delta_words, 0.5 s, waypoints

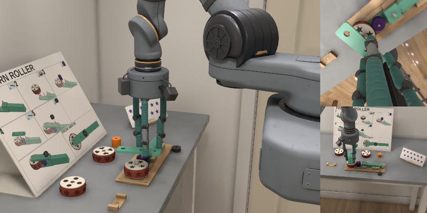R -25 429 973, 0 100 0, 17 0 99, 44. Camera 519, 0 32 95, 100 -1 0

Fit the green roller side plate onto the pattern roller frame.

R left 10 away 31 ccw 42 close 8
